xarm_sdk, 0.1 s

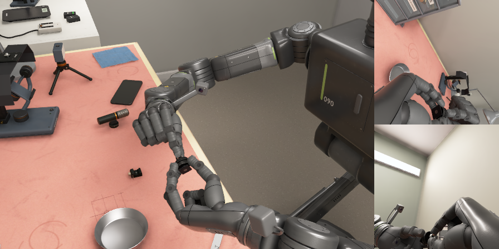R 590 99 222, 8 95 -29, 45 23 86, 0, tips 14 37 124, 16 55 125, 7 45 62, -10 43 56, -22 42 50. L 594 130 214, -8 -97 23, -84 19 51, 14, tips 14 -30 124, 23 -58 125, 6 -60 125, -10 -43 56, -22 -42 51. Camera 771 526 616, -34 -74 -58, -91 42 0
right.set_servo_cartesian([590.4, 98.7, 222.4, 108.7, -24.1, 167.3])
right.set_gripper_position(0)
right.move_thumb(14.1, 36.9, 124.3)
right.move_index(16.2, 55.1, 124.9)
right.move_middle(6.7, 45.3, 62.3)
right.move_ring(-9.9, 43.1, 55.6)
right.move_little(-21.8, 41.6, 50.4)
left.set_servo_cartesian([593.7, 129.9, 214.2, 65.9, -56.2, 15.5])
left.set_gripper_position(127)
left.move_thumb(13.8, -30.0, 123.9)
left.move_index(23.4, -58.4, 125.3)
left.move_middle(6.0, -60.4, 124.6)
left.move_ring(-10.1, -42.6, 56.1)
left.move_little(-21.9, -41.8, 50.7)

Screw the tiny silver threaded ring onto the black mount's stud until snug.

right.set_servo_cartesian([590.8, 100.1, 223.7, 113.5, -42.8, 158.5])
right.move_thumb(16.2, 47.6, 120.6)
right.move_index(17.3, 47.2, 121.9)
right.move_middle(6.7, 45.4, 62.2)
right.move_ring(-10.2, 42.6, 55.7)
right.move_little(-21.3, 41.1, 50.8)
left.set_servo_cartesian([593.9, 129.2, 214.0, 66.0, -56.2, 15.5])
left.set_gripper_position(2)
left.move_thumb(17.3, -55.0, 114.9)
left.move_index(21.1, -46.0, 120.6)
left.move_middle(5.9, -49.0, 119.0)
left.move_ring(-10.6, -42.1, 55.9)
left.move_little(-21.5, -41.8, 50.6)
